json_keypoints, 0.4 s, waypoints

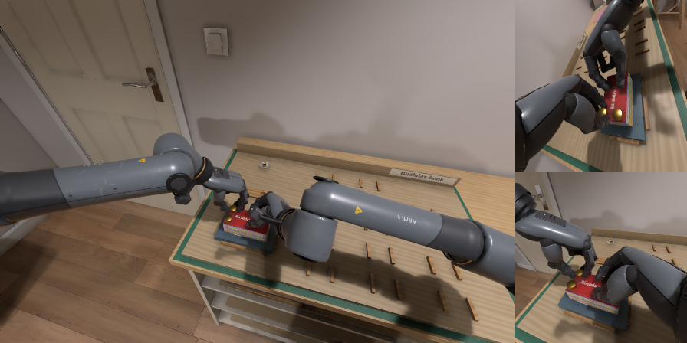R 456 25 93, 14 60 -79, 97 -23 0, 14, tips 17 32 124, 25 62 124, 6 63 125, -13 40 66. L 491 82 88, 0 1 -100, -33 94 1, 11, tips 17 -33 123, 25 -62 125, 6 -60 124, -13 -40 63. Base. Camera 132 3 558, 73 2 -68, 3 -100 0
{"right": {"points": [439.4, -46.9, 187.6, 439.9, 28.9, 93.0, 473.0, 21.0, 93.0], "thumb": [17.1, 31.8, 124.0], "index": [24.9, 62.1, 124.5], "middle": [5.6, 62.5, 124.7], "ring": [-13.1, 40.3, 66.4]}, "left": {"points": [491.7, 81.7, 207.8, 486.1, 97.1, 87.9, 496.4, 67.7, 87.7], "thumb": [17.3, -33.2, 123.3], "index": [24.9, -62.1, 124.7], "middle": [5.6, -59.6, 124.0], "ring": [-13.2, -40.1, 62.7]}, "base": [0.0, 0.0, 0.000]}

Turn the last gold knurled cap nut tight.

{"right": {"points": [440.3, -47.1, 185.0, 439.9, 28.7, 90.4, 473.8, 20.6, 90.1], "thumb": [17.0, 31.8, 124.1], "index": [24.8, 62.0, 124.4], "middle": [5.6, 64.5, 126.3], "ring": [-13.1, 40.5, 67.0]}, "left": {"points": [492.3, 81.8, 208.1, 495.2, 90.9, 88.1, 487.9, 72.3, 88.2], "thumb": [18.5, -45.9, 119.5], "index": [23.8, -54.8, 122.4], "middle": [5.6, -54.6, 121.7], "ring": [-13.2, -41.1, 57.8]}}
